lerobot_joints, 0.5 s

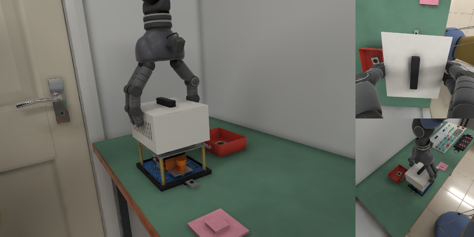R joints 135 13 -109 121 -60 34 12, 545 82 151, 0 0 -100, -99 -12 0, 123, tips 0 -74 177, 15 72 178, -15 72 178. Torso joints 513. Camera 363 -451 277, 35 90 -25, 92 -38 -8
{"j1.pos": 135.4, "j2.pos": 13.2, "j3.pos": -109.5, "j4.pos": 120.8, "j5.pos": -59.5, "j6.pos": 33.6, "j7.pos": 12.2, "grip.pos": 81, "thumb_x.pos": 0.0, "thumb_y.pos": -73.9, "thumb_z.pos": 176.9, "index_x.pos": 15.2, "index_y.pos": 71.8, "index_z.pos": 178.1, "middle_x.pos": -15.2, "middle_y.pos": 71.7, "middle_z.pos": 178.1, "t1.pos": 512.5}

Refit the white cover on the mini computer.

{"j1.pos": 131.9, "j2.pos": 12.1, "j3.pos": -111.4, "j4.pos": 122.4, "j5.pos": -57.9, "j6.pos": 28.3, "j7.pos": 13.7, "grip.pos": 71, "thumb_x.pos": 0.0, "thumb_y.pos": -29.0, "thumb_z.pos": 175.0, "index_x.pos": 15.2, "index_y.pos": 34.6, "index_z.pos": 178.1, "middle_x.pos": -15.2, "middle_y.pos": 34.4, "middle_z.pos": 178.1, "t1.pos": 513.5}
